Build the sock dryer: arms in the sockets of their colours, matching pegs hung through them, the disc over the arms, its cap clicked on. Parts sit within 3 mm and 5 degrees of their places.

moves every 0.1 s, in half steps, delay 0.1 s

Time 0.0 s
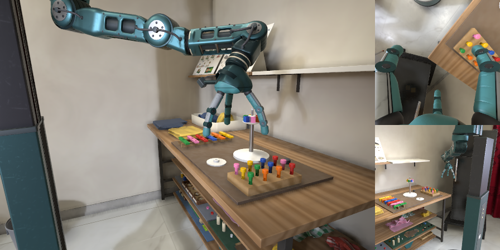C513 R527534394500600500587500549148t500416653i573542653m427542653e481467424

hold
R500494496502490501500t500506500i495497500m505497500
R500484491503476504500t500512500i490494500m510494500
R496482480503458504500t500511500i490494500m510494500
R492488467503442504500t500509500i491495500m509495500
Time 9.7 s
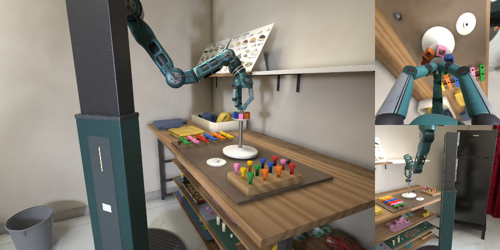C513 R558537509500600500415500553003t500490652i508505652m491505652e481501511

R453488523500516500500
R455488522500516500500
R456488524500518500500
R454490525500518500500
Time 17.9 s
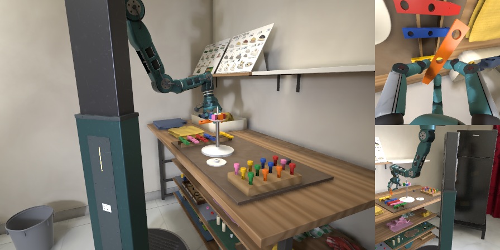C513 R535560566526586544517451585030t500475652i518511651m480512651e465507522

R494478481526570511500i498496499m502495499
R494476481525570509500i498496499m502495499
R496476480525570509500i498495499m502495499
R496474480526570511500t500509497i498495499m502494498
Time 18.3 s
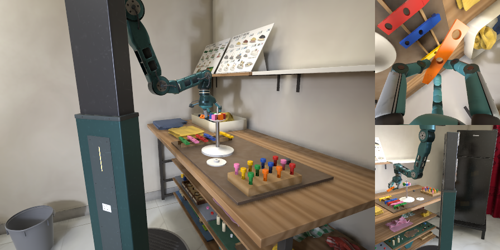C513 R534555561544580542559440553030t500475652i519511651m480512651e460509517

R497470477528570510500i498495498m502494498
R496470475526570511500t500508497i498495498m502494498
R495466473526572513500t500507498i499495499m501495499
R495462471526572513500i500496499m500495499
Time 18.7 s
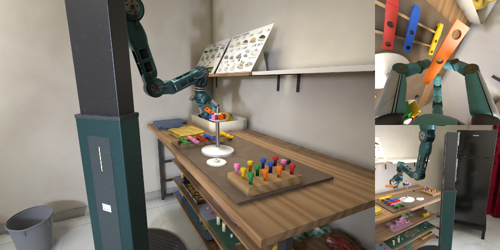C513 R533549557556576532578439509030t500475652i519511651m480512651e456511515

R496460468525570516500i500496499m501495499
R497460465526570518500i500496499m500495499
R497458461524570519500t500506498i500496500m500496500
R497458456522570520500i500496500m500496500
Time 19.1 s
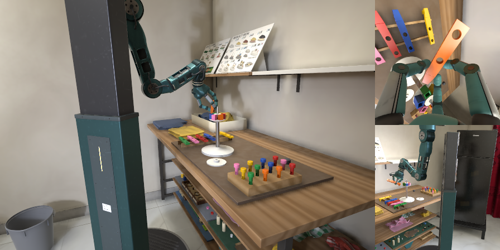C513 R532539548559580513573454449031t500475652i519511651m480512651e454511512

R499460453520570521500i500497500m500496500
R502464449521570523500t500505498i501497500m500497499
R505470443521570523500t500504499i501498500m499498500
R507476437520570521500t500503499i502499500m498499500
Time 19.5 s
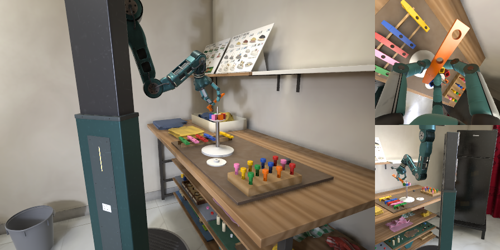C513 R532531537548588498541476412031t500475652i519511652m479512651e458511510

R508484434519570519500i502499500m498499500
R508490432519572519500t500503499i502499500m498499500
R509496433518572517500i501499500m499498500
R512500434517572518500t500505498i499497499m501497499
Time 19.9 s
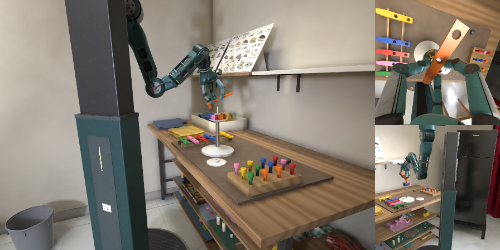C513 R533528522530595491491493401033t500474652i520512652m478513652e461510507

R515504440518572516500t500506498i497496499m503496499
R514510447517572514500i497496498m503496498
R514516454517574514500t500507497i497496498m503495498
R514518463517572511500t500506498i498496499m502496499
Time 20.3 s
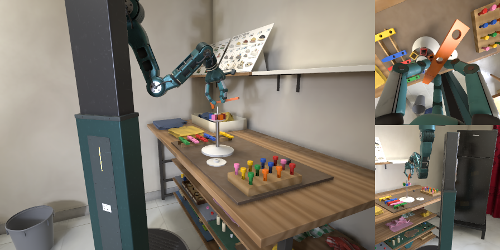C513 R536530509513599492440502420032t500475652i520511652m479512651e463509504

R513522474516568509500i498496499m501496499
R512522484514560508500t500507498i497496499m502495499
R507522492509542504500t500506498i497496499m502495499
R501522497504522503500i498496499m502496499
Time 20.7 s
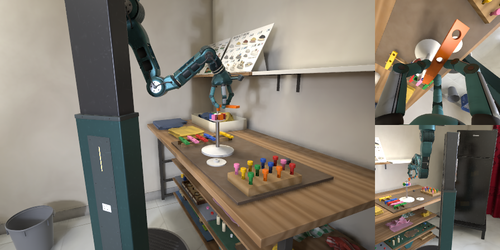C513 R539534504504600501410503457031t500475652i519511652m479512651e463509504

R498514501501508502500t500505498i499497499m501496499
R498504501499502498500t500504498i501498499m500497499
R500500500499500498500t500503499i501498500m499498500
Ri501498500m499498500
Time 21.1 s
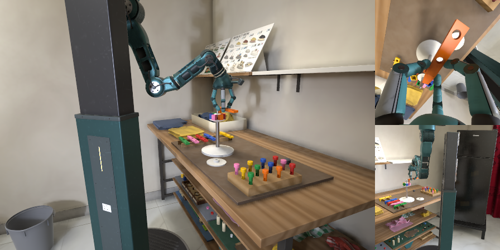C513 R538537504503600501407504464032t500475652i520512652m479512651e462510504

Rt500507497i496495498m503495498
R502500504497502499500t500509496i495494497m505494497
R505500504496504500500t500509497i495494498m505494498
Rt500509497i495494498m504494498
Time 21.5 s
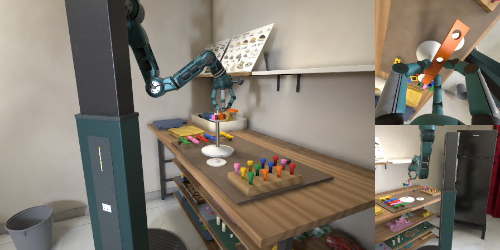C513 R539537505503600499406503465031t500475652i519511651m479512651e462510504

R501502502t500510496i494493497m505493497
R500508500t500509497i495494497m504494498
R500512500t500507497i497495498m502495499
R500516500t500507498i499496499m501496500
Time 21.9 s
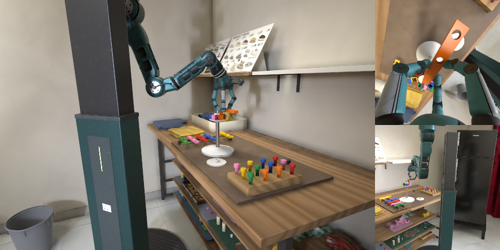C513 R539538505503600499406503465030t500475652i519511651m480512651e462510504

R500516500t500506498i500496500m500496500
Ri500496500m500497500
Rt500505498i500497499m499497499
Rt500504499i501498500m499498500
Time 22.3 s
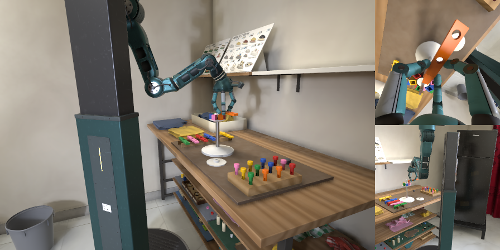C513 R539541505503600499406503465031t500475652i519511652m479512651e461510504

Rt500503499i501499500m498499500
R500502500i501498500m499499500
R500510500i501498500m499499501
R498520501t500503499i500499500m499499500
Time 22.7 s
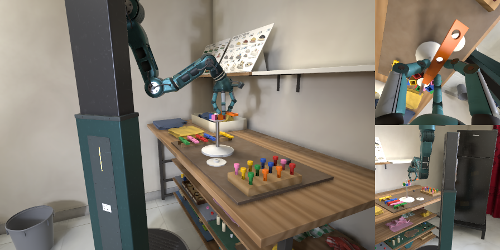C513 R539541505503600499406503465032t500474652i520511652m479512651e461510504

R498516501t500501500
R500508500t500499500i501500500
Rt500499500i501501500m499501500
R500500500t500498500i502501500m498501500
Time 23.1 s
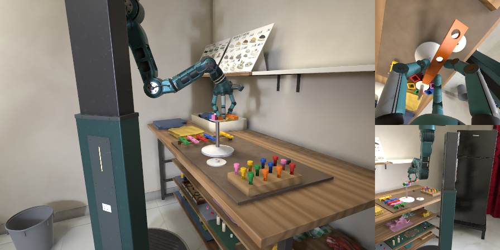C513 R539544505503600499406503465034t500473653i520512652m478513652e459510505

Rt500498500i503502500m497502500
Rt500495500i507504500m495503500
Rt500495499i507504500
Rt500496500m496502501
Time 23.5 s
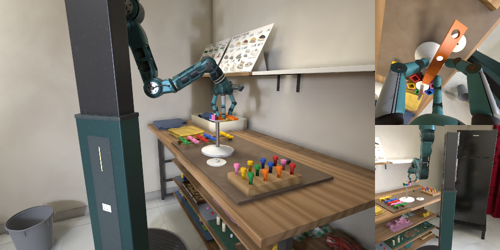C513 R539544505503600499406503465043t500469653i525514652m474515652e459510505

hold
R500496500
R500478500
R497458504500498500500
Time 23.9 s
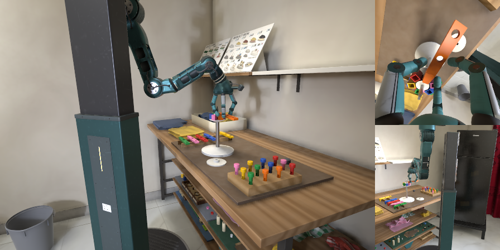C513 R539542505503600499406503465050t500466653i529517652m472516653e460510505

R482444521500488500500
R464440542498476501500
R449458562498470501500
R438480575499470503500
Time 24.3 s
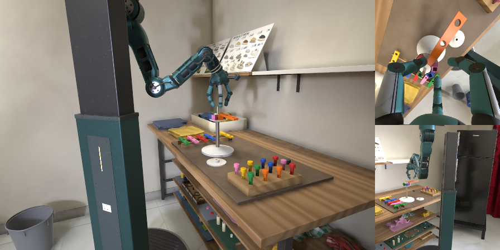C513 R532531513504600499413503451050t500466653i529517652m472516653e460510506

R435500581499470503500
R437516580499470503500
R440532578500470504500
R445544575500470504500
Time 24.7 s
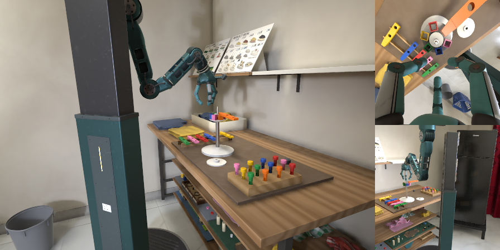C513 R518533531502600498426500432050t500466653i529517652m472516653e450512509

R451556570499470503500
R455564568501468502500
R460572565502468504500
R465578562501466502500
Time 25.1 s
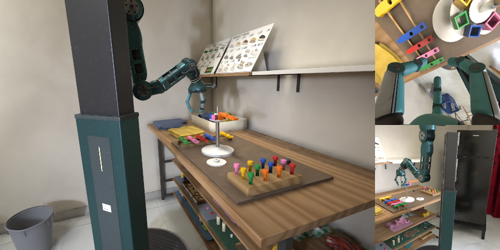C513 R508547546500600498445498417050t500466653i529517652m472516653e442513508

R472582558503466501500
R479584553504466503500
R483586548504466503500
R486586542504468500500
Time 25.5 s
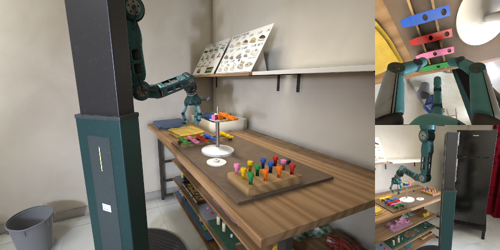C513 R503566558499600498468498405050t500466653i529517652m472516653e441513509

R490572528504472500500
R495550516502478499500
R498526508502488499500
R499510503
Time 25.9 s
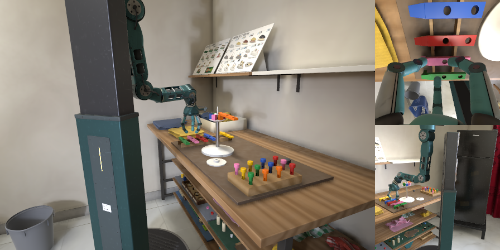C513 R501578562500600500484500401050t500466653i529517652m472516653e443513510

hold
hold
R502518499505500502500
R504540498508500502500
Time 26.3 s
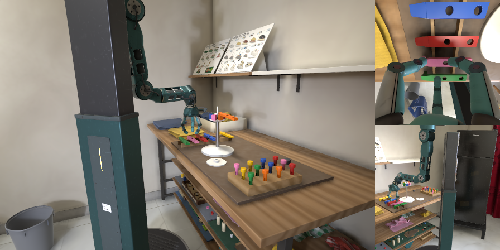C513 R501580562499600502484501401050t500466653i529517652m472516653e443513510

R504544498505502502500
R502536499503500501500t500504500i498499500m503499500
R502522499t500506500i496498500m504497500
R500510500t500506500
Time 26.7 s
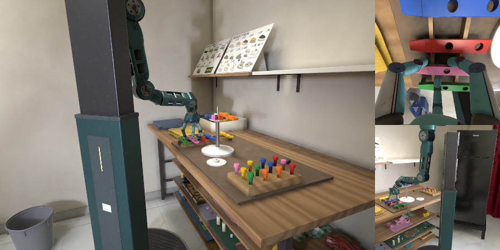C513 R502587562498600504484504401045t500470653i527516652m474515653e445513511

Rt500505500i496498500m505497500
Ri496498500m503498500
Rt500506498i493496498m507496498
Rt500510496i489493495m512493495
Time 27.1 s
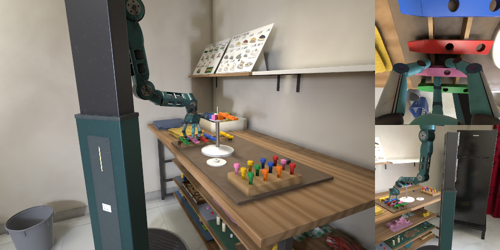C513 R502588562498600504484504401035t500475653i523513652m478513653e445513511

Rt500508497i492495497m509495496
R500496500t500505499i496498499m507496497
R500476500t500502500i499499500m506497498
R502450499500502500500t500501500i499500500m505497498
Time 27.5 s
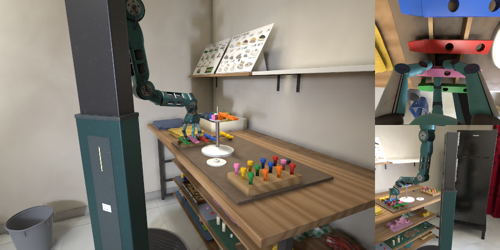C513 R502586562498600504484504401030t500478652i519511651m478513652e444513510

R502426492500510500500t500500499i500501500m504498499
R507414480497518499500t500499500i501501500m503498499
R515412460496528500500
R523416442496534500500i501501500m503499499
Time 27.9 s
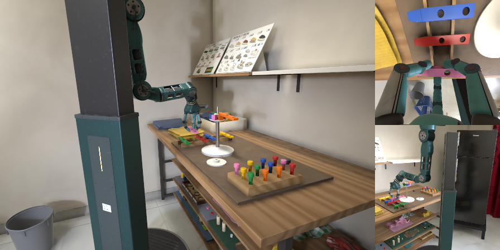C513 R504568558500600503471503404032t500477652i520512651m477513653e440513508

R527424428496536500500
R530428422496538500500m502499499
R533430418496538502500i501501500
R532434417496536502500i500501500
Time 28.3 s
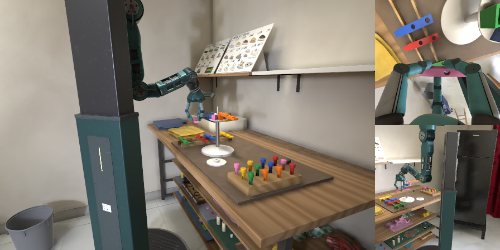C513 R510551541500600502446501416033t500477652i521512651m477513653e440513507

R534436416496536500500i499500500m503498499
R533438414498538501500t500501500i497499500m505498499
R535442410498540501500t500502499i496499499m505498498
R537450409498542501500i497499499
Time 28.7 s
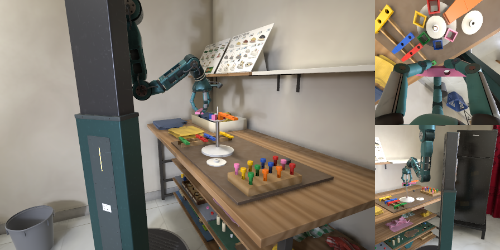C513 R517538522500600501424500435032t500477652i521512652m477513653e446513507

R537468416499544503500t500501500i499500500m504499499
R534490429500544504500i499501500m503499499
R522510456500532504500i499501500m503499499
R509522484501516502500t500499500i500501500m503499499
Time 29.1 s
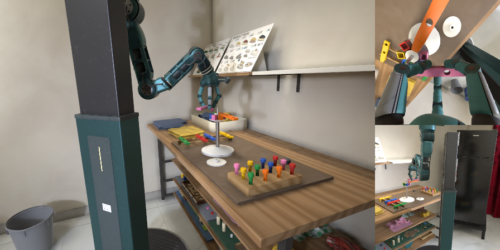C513 R524535507497600502408498461032t500477652i521512652m477513653e453512505

R503518496m503499499
R500506500m502499499
hold
hold
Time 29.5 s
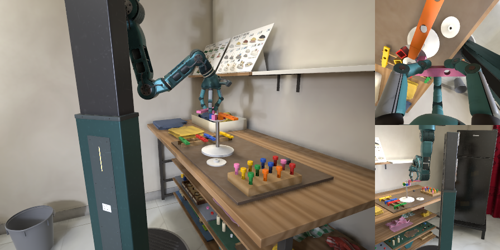C513 R524537507497600503407498463034t500476652i522512652m477513652e452512505

R501502502496502502500t500501500i498499499m503499499
R501502502492502502500t500502500i497499499m504499499
R501506502m504498499
R501512502498500501500i499500499m504499499
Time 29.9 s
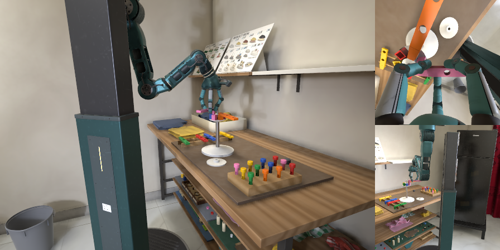C513 R524537507496600499407496464033t500477652i521512652m477513652e453512505

R500516500t500501500i499500500m503499500
R500516500t500500499m503499499
Ri500501500m503499499
Rm502499499
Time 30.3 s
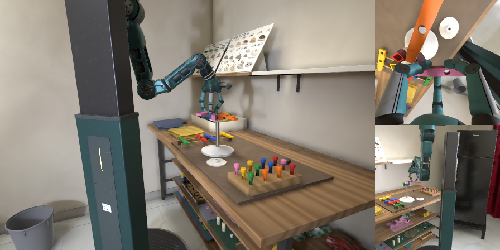C513 R524541507496600499407496464033t500477652i521512652m477513653e451512505

hold
R498500501t500502500i498499499m505498498
R498502501t500504499i494497498m508496497
R500510500i494497498m508496497
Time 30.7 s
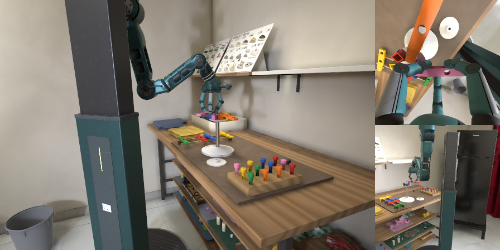C513 R524541507496600499407496464032t500478652i521512651m478513652e451512506

R500520500t500503499i496498499m506497498
R500516500t500501500i500501500m502499500
Rt500499500i502501500m499500500
R500502500t500498500i503502500m499501500
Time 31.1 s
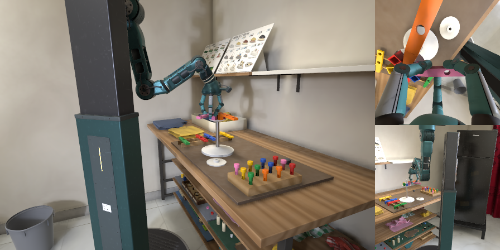C513 R524544507496600499407496464032t500478652i520512651m477513653e450512506

Rt500497500i503502500m498501499
Rt500496500i503502500m498501499
Rt500492501i506503501m495503500
Rt500493500
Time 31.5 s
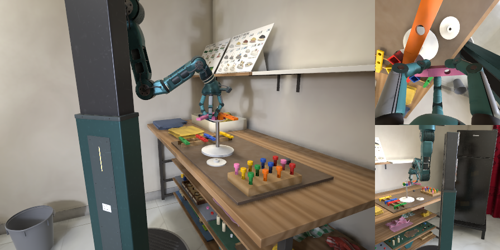C513 R524544507496600499407496464040t500473652i524514651m474515652e450512506

Rt500494500
R500496500i502501501
R500476500i502501501
R500452504500498500500
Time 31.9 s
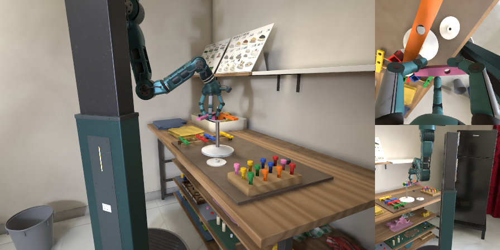C513 R524542507496600499407496464049t500467652i528516652m471517653e451512506

R496440530501482497500
R491442559501466497500
R494468585501458497500
R498500601502458499500
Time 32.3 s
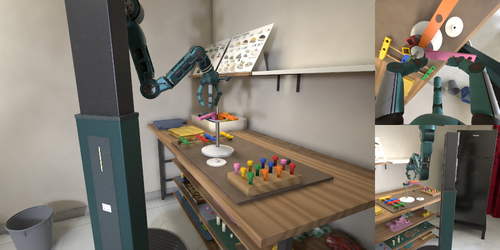C513 R523531516498600499414498449050t500467652i529517653m471517653e455511506

R503528606502462499500
R505544602502464499500
R507556596503464501500
R510564590503466501500
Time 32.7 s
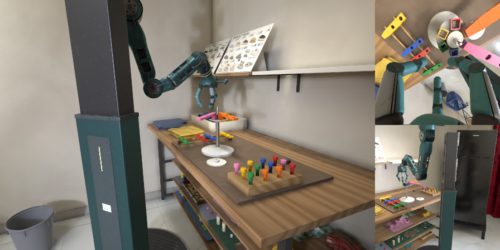C513 R524539541499600499436498423050t500467652i529517653m471517653e457511512

R511572583503466501500
R511576578504468500500
R510582577504468498500
R510586572504468498500
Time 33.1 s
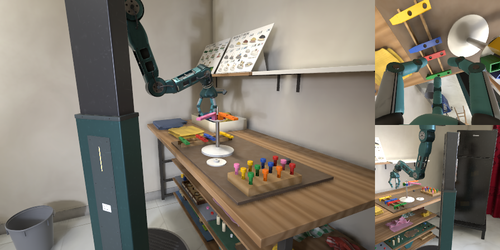C513 R526556559498600499457499410050t500467652i529517653m471517653e460510517

R509588566502468499500
R506586558502468499500
R505574538503472496500
R503558521503480496500
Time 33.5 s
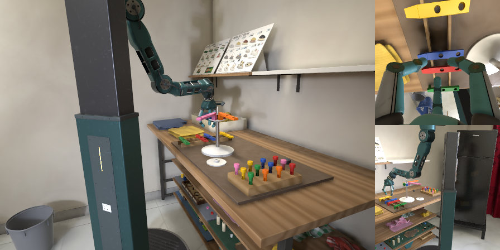C513 R527574571499600499480499402050t500467652i529517653m471517653e467506523

R500530509502490499500
R501508502
hold
hold
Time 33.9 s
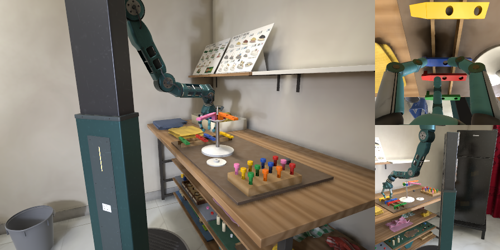C513 R528578572500600500484500401050t500467652i529517653m471517653e469505524

R501522497505500502500
R504544498510500501500
R504546498507500501500
R502538499t500502501i497498500m503498500
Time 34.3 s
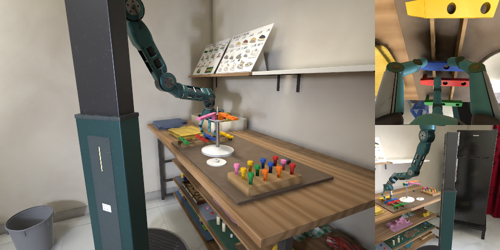C513 R528585572499600504484504401050t500467652i529517653m471517653e471504524

R500524500t500504501i495497500m505497500
R500508500500500500500
Rt500506500i495497500m505497500
Rt500504498i495497498m505497498
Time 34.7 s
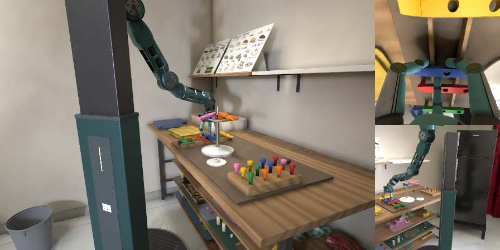C513 R528588572499600504484504401040t500471653i524514653m476514653e473504525

Rt500512496i485491494m515492494
Rt500502499i498499499m502499499
Rt500505499i495497499m507496498
R498496501t500508498i490494496m513493495
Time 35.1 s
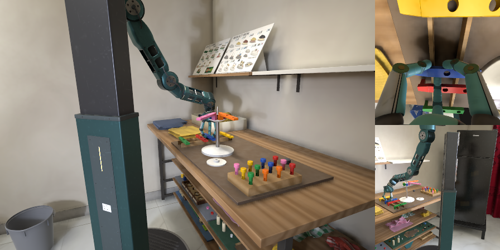C513 R528588572499600505484504401032t500476651i519511651m478513652e473504525

R498478501t500509496i488493494m515491493
R500458500500498500500t500506498i491495496m512493495
R499444498498488496500t500502499i496498498m509495496
R498442496495474491500t500499500i498499499m507496497
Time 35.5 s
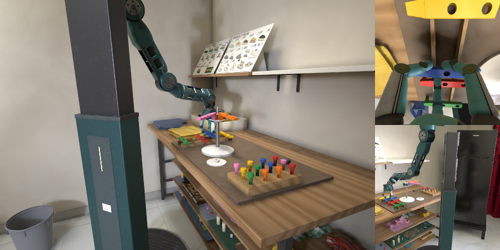C513 R528582572499600504486504401027t500480650i517510650m478513652e470505524

R495454496492454486500t500498501i501500500m505497498
R491470491488438482500t500498501m504498499
R489478488487430480500
R487482484487430480500t500499500
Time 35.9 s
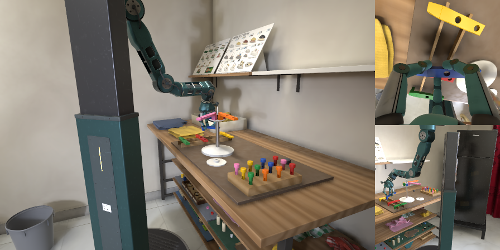C513 R527572570513599499531495405030t500477651i518511651m477513653e467506522

R486484483487430480500t500499500i501500500
R487486480487430480500i501501501m503498499
R489486479489432479500m504498498
R488486477489432479500t500501500i498499500m506497498
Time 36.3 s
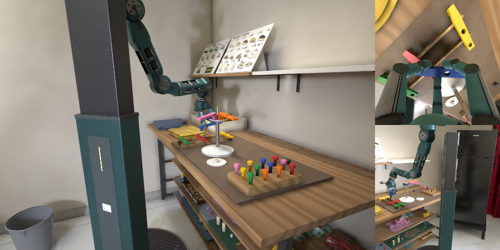C513 R524569566527596500568481430032t500476651i519511651m477513653e464508521

R487488475486430478500i497498499
R489486476488430477500
R492486477488432477500i498499499
R491486475487432475500t500500499i499500500m504498499
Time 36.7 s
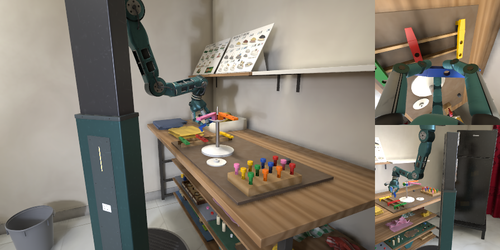C513 R522565561542590512590460482031t500477652i519511652m477513652e456510517

R491482475487432475500t500499500i501500500m503498499
R491480475487432475500
R494478476487432475500t500501500i499499499m504497498
R493474474485430476500t500502499i497498498m506496497
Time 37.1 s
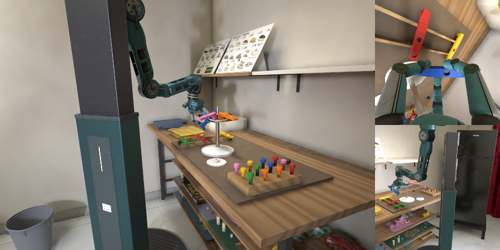C513 R520561555549583528577444531032t500476651i519511652m477513652e449512513

R493470474483430477500t500503499i496498498m507496497
R491464475481432478500
R491458475480432479500t500504499i495497498m509495497
R492456473479430482500
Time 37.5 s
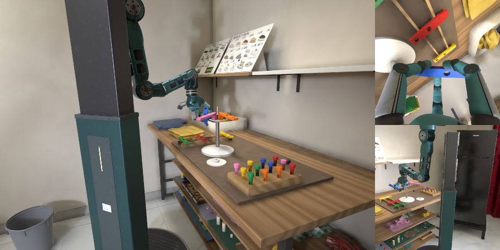C513 R519554551545580540546441567030t500477651i519511651m478513652e444513510

R492454473476430486500
R491450471474432487500t500502499m508495497
R492448468471432488500t500501500i497498499m507496498
R493450463467432490500i498499499m505497498
